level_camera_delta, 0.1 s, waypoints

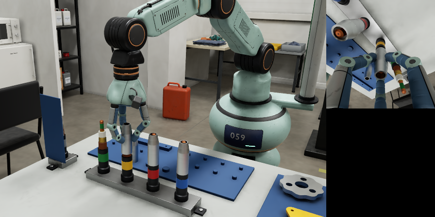R -84 324 744, 0 100 0, -99 0 16, 20, tips 0 -17 146, 15 9 146, -17 9 146. Base. Camera 469, 1 32 95, 100 -2 0

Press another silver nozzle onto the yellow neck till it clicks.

R500515500501499500486t500522488i473484481m526484481 B500500500
